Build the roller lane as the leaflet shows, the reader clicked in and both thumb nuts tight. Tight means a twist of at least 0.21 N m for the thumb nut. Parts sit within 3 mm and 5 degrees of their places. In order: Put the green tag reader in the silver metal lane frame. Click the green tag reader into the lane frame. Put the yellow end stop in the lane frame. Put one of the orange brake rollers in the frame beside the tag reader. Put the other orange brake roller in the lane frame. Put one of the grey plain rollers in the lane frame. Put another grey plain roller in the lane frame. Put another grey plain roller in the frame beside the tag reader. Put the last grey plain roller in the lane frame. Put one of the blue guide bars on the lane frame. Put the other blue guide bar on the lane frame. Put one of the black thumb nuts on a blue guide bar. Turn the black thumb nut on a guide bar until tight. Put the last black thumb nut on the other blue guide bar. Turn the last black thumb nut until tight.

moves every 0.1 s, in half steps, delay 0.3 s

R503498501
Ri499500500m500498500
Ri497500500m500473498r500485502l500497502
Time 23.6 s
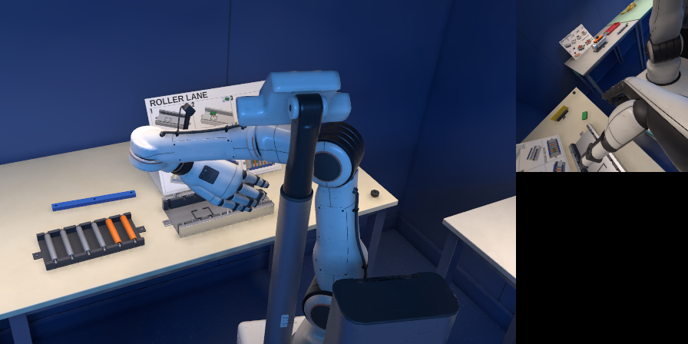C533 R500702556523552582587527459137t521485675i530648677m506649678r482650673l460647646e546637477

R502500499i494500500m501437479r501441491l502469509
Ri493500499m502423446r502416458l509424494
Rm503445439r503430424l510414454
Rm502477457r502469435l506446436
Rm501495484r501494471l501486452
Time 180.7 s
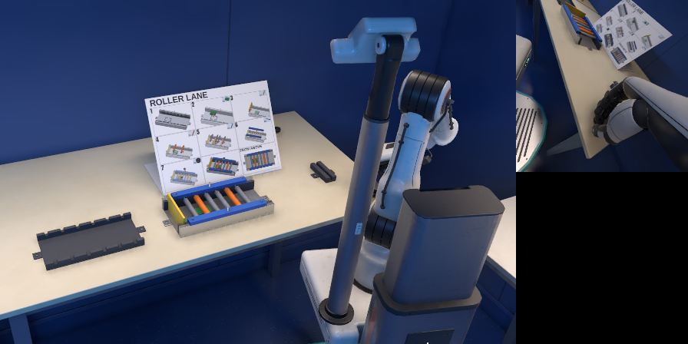C533 R613758627498600501406498533022t521544677i534587679m509587678r486557593l470555584e605636547

Rm500494497r500500496
Ri498491497m500493497r500500496l501501496
Rt501514496r500501496
Rt501512497i498492498m500495498r500501496l501501497
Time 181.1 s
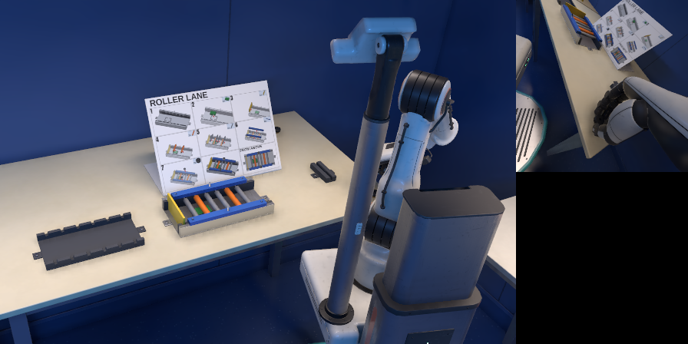C533 R613758627498600501406498533019t521546676i534587678m508587678r486557590l470556582e605636547

Rt501510498i499493498m500496499r500501496l500501497
Rr500501496l500501497
R499496498r500501496l500501497
R499490498l500501497
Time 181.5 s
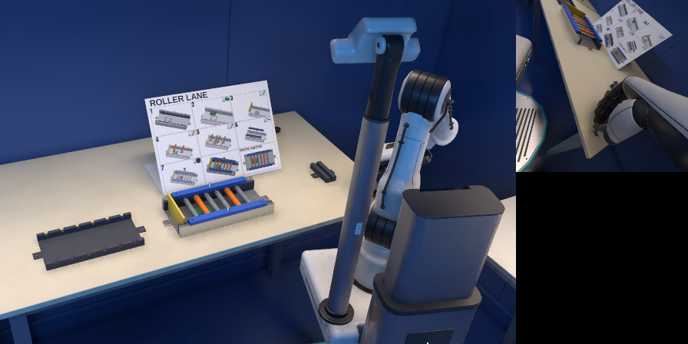C533 R613758627498600501406498533019t521547676i534587678m509587677r486558586l470557578e605636547

R500472500r499502498
R498446501
R479436507500502500500t501511497r499502498
R449442518500504500500t501512497m500495498
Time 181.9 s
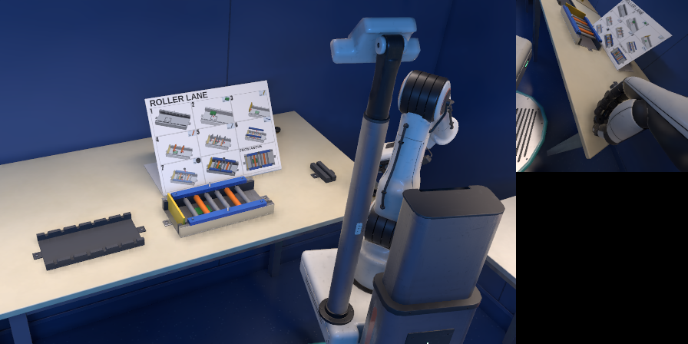C533 R613758627498600501406498533019t521546677i534586678m509587678r486559582l470558574e605636546

R424454530500506500500i499492498
R406468535500508500500t501514496m500494498
R404480536500508500500t501515495i498491497m500494497
R400482536501510502500
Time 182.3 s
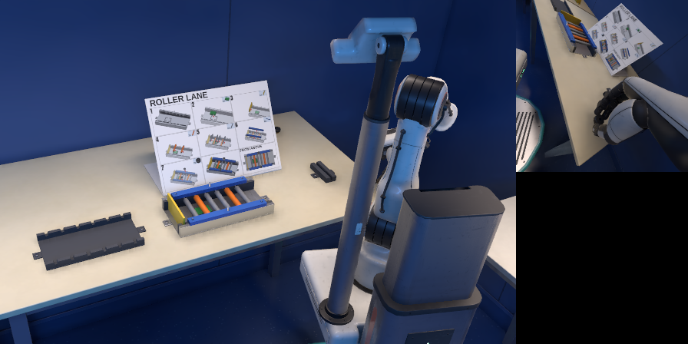C533 R608745629498600501406498535019t521546677i534586678m509587678r485561580l469559572e601636539

R398482532501510502500
R399482528503510503500
R397484520503510503500
R397484511503510503500
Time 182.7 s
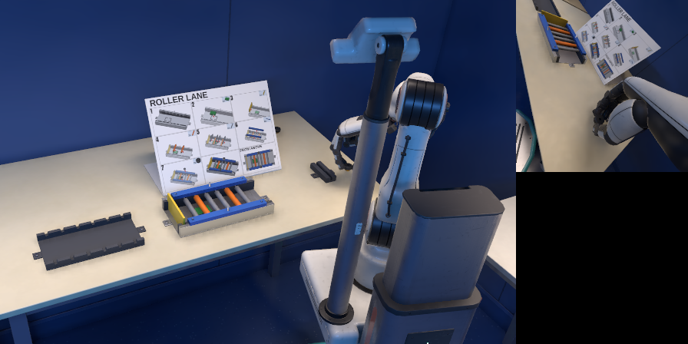C533 R587740637500600500409500541019t521546676i534586678m509586677r485561579l469559572e601636535

R394486504503510503500
R394488493504510505500
R393490482504512505500
R398492473503512503500
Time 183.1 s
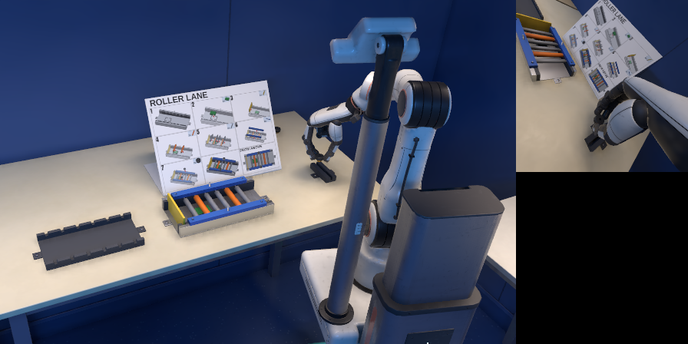C533 R564736642501600499412501547019t521546676i534586678m509586677r485561579l469559572e602636535

R401494465503510503500
R400496457502510505500
R404498453502510505500
R407500449502510504500
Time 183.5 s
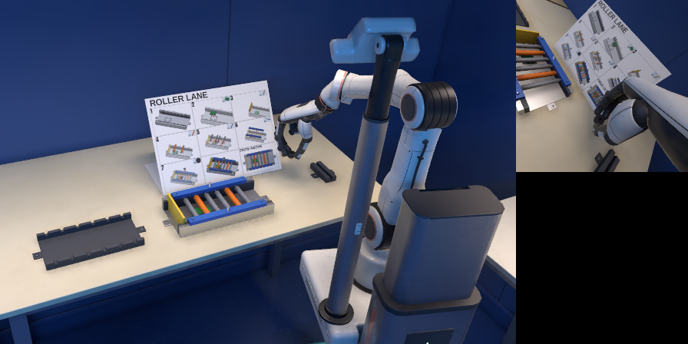C533 R543734640501600500416500554019t521546676i534586678m509586677r485561579l469559572e605636534

R406500448502512504500
R406500448502512504500
R405498448502510504500
R405498448502510504500
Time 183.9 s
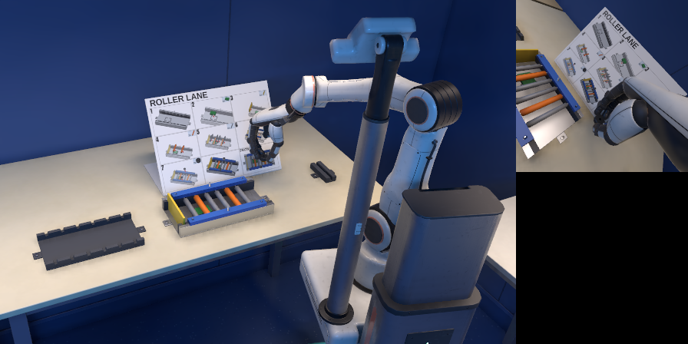C533 R521734631500600501420499560019t521546676i534586678m509586677r485561579l469559572e607637535

R410500450499510503500
R410502450499510503500
R427512460500508504500
R455530474
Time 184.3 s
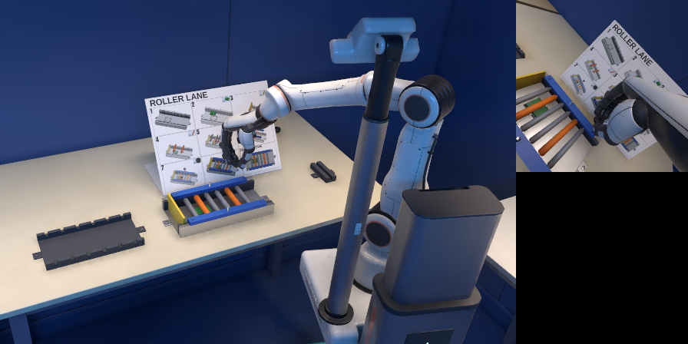C533 R500733620499600502426498567019t521546676i534586678m509586677r485561579l469559572e604636540

R481530487
R496516495
R502502499
Rt501510498i499493498m500496499
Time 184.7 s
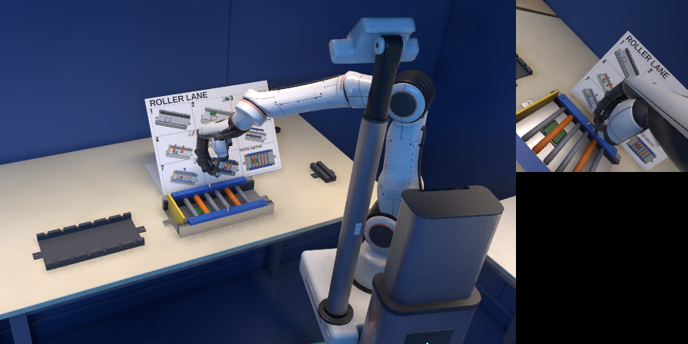C533 R481737610498600502431497572019t521546676i534586678m509586677r485561579l469559572e595636545

hold
hold
Rt502511497
R504498500
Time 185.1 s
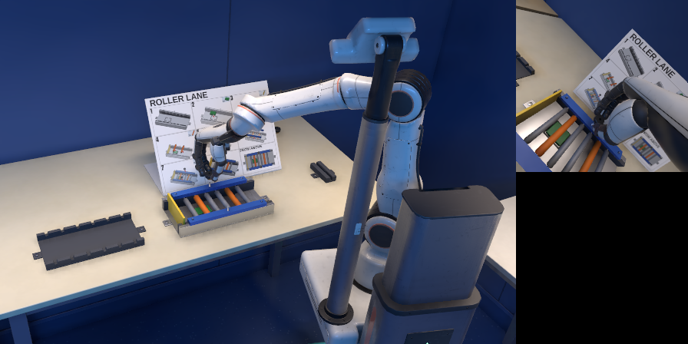C533 R480739609497600502431497572019t521546676i534586678m509586677r485561579l469559572e594637545

R505498502
hold
hold
hold
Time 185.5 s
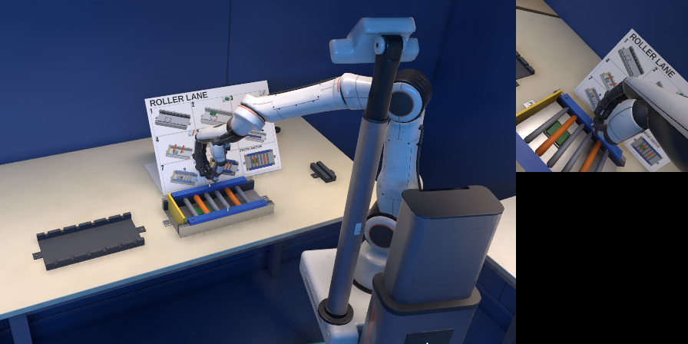C533 R480739609497600502431497572019t521546677i534586678m509587678r485561579l469559572e595637545

R502506499
R504514498
R504516498
R502512499
R502510499
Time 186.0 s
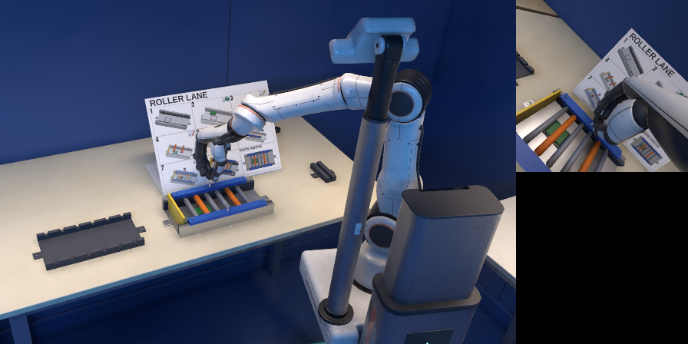C533 R481739610497600502431497572019t521546677i534586678m509587678r485561579l469559572e595637546

R502510499
R502510499
R502510499
R503506501
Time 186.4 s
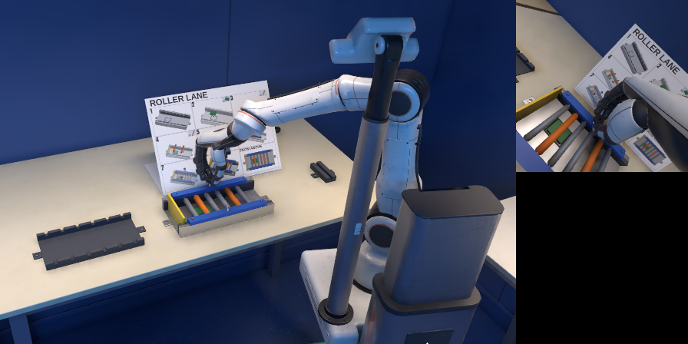C533 R481743609497600502430497572019t521546677i534586678m509587678r485561579l469559572e593637546

hold
Rt501511497
Rt501513496i498492497m500495498
Rt501515496i498491497m500494498
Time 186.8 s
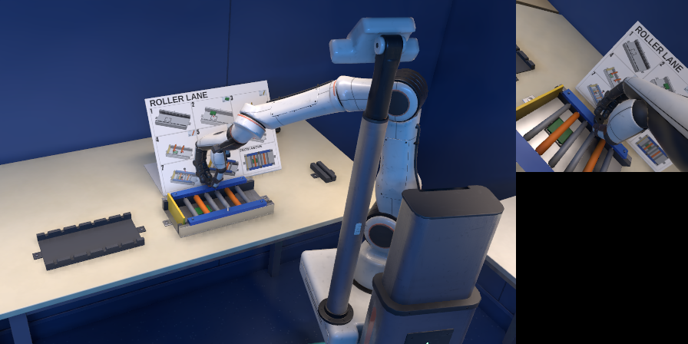C533 R481745609497600502430497572019t521546676i534586678m509587678r485561579l469559572e593637547

hold
R502500499500504500500
R502500499500522500500
R502500499500540500500
R503500501498548501500
R503500501498560501500
R503500501500568500500
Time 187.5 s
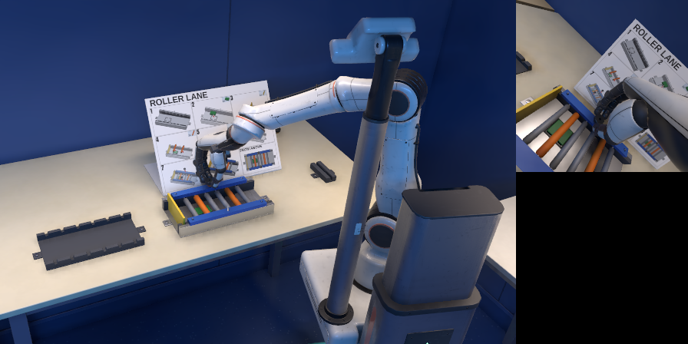C533 R481745609497600502436497577019t521546676i534586678m509587678r485561579l469559572e592637546

R503500501500568500500
R503500501499570498500
R503500501499570498500
R503500501499570498500
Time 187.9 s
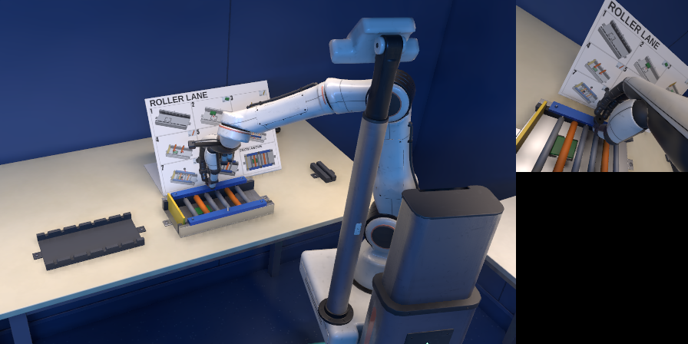C533 R481745609496600501468498595019t521546676i534586678m509586678r485561579l469559572e585638547

R503500501497570499500
R503500501497572499500
R504500500497572499500
R504500500497564499500
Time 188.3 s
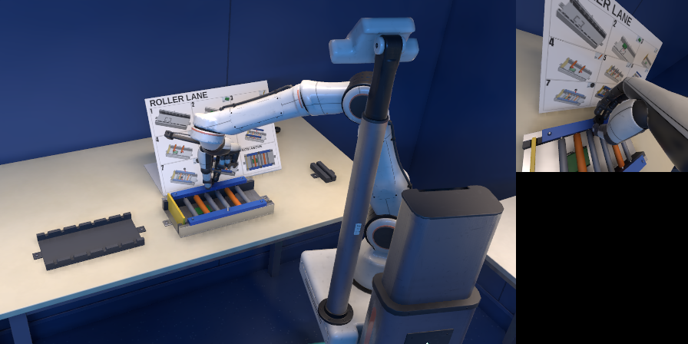C533 R481745609496600502520498598019t521546677i534586678m509586677r485561579l469559572e571642550

R504500500497536499500
hold
hold
R504500500t501511497i498494498m500497499
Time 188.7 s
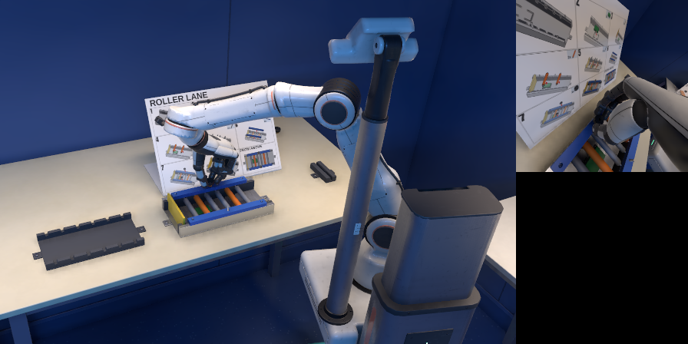C533 R481745609497600503571500570019t521545677i534585678m509585677r485561579l469559572e557649554

Rt500503500i500498500m500499500
Rt500499500i500501500m500501500
Rt500499500i500502500m500502500
Rt500499500i500503500m500503500
Rt500499500i500503500m500503500
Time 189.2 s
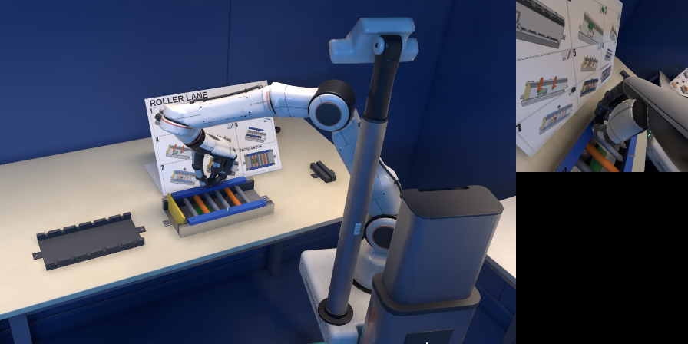C533 R481745609497600502575500566020t521544677i534585678m509585677r485561579l469559572e556650555

Rt500495499i500506500m500506500r500499502l500499502
Rt500489499i500511500m500511500r500498506l500499504
Rt500491499r500498505l500498504
Rt500496500r500498509l501498508
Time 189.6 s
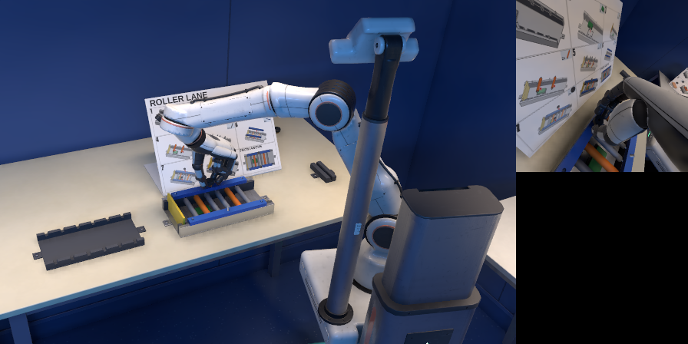C533 R481745609498600502575500566025t521542677i534588678m509588677r485561579l469559572e556650555

Ri499502500
Rr500499506l501500504
R506498499t500501500r500500503l501500502
R530498498497500499500r500500503l501500502
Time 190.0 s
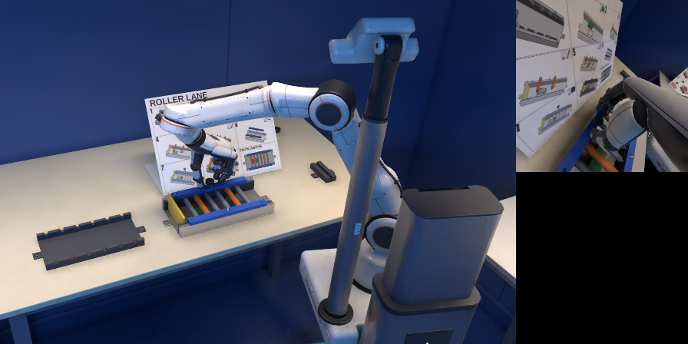C533 R481745609498600502575500566045t521532676i534598678m509598677r486558585l469557577e556650555

R542500501497500497500
R518498516l500499502
R486498528
R482500534
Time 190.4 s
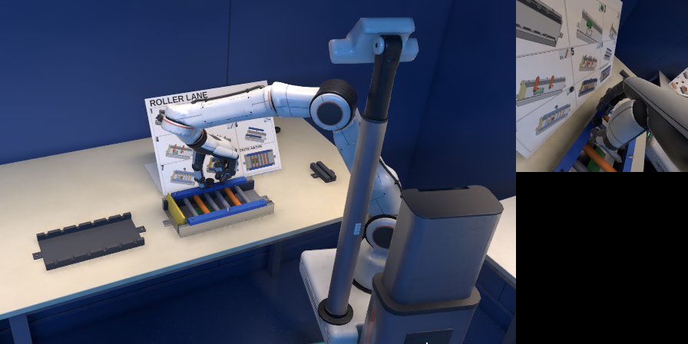C533 R482745609498600502575500567045t521533677i533599678m509599677r486557592l470556583e558649555

R494498536t506505500
R511498534t507509499
R516500530t506514499
R488500518t502518498
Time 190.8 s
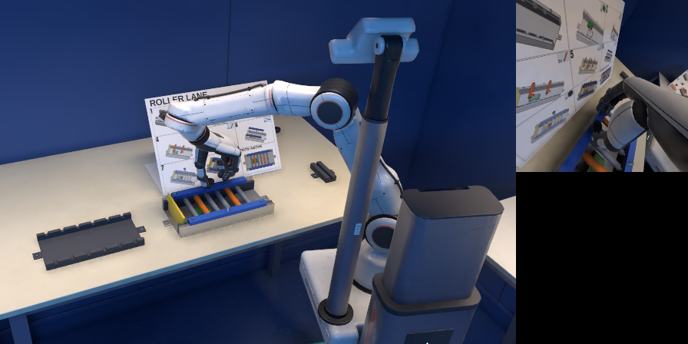C533 R483745613499600500574501567052t516526677i533599678m509599677r486557594l469555585e557650557

R463500497t498518498
R478500451t497507499
R511498423t497497500
R542496451t497494501
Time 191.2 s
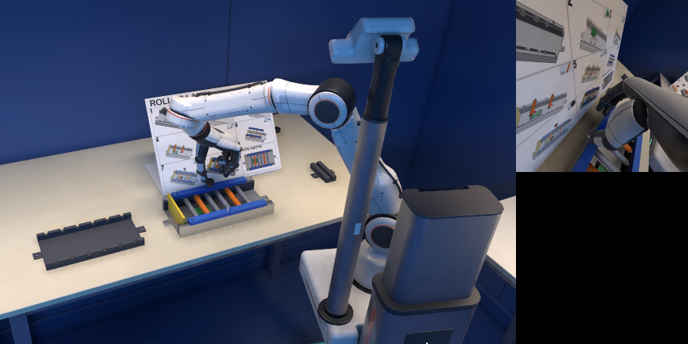C533 R484745619499600500575501566050t526528677i533599678m509599677r486557594l469555585e555651559

R547498497t498494501
R517500523
R488498532t500499500
R482498534
